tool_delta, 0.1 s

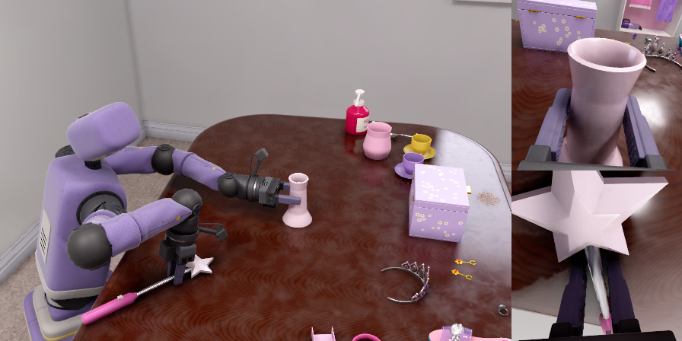R -189 808 885, -21 97 -15, 59 0 -80, 18. L 95 745 1103, 96 -1 -27, -27 0 -96, 43. Camera 822, -1 52 85, 100 1 0

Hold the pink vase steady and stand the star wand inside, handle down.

R500500500500500500482 L500500500500500500492
